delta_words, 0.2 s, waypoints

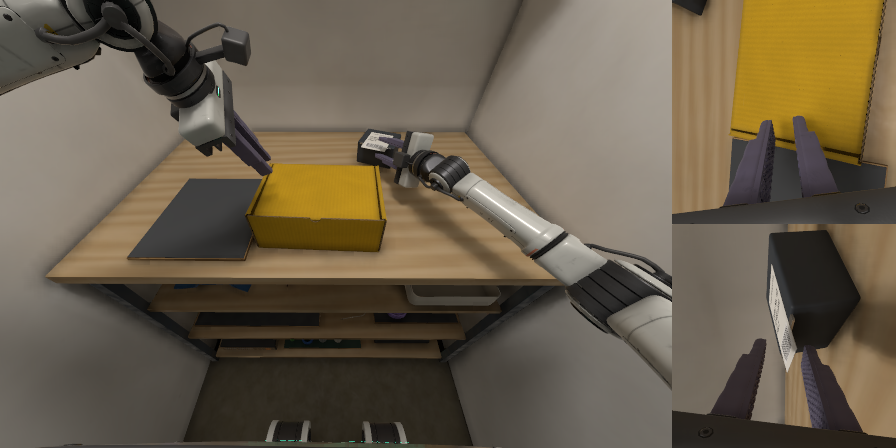R 138 327 627, -37 24 90, -13 94 -30, 37. L -142 234 389, 24 88 41, 22 36 -91, 20. Base. Camera 1264, 0 72 69, 100 0 0

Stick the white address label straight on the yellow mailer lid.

R left 3 up 1 away 6 tipaway 0 close 37 L left 36 up 15 away 36 tipnear 1 ccw 9 close 20 B500500499
